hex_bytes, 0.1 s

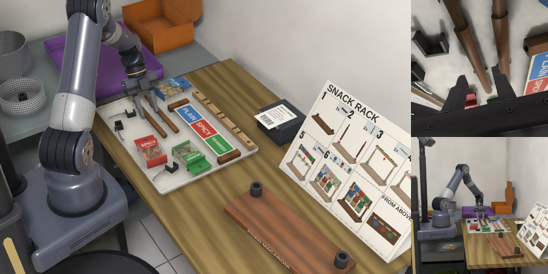R -190 1076 1338, 25 88 -40, 84 0 54, 41. Base. Camera 1121, 0 67 75, 100 0 0

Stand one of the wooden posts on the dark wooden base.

82A7FD84D800800800A1A800800800
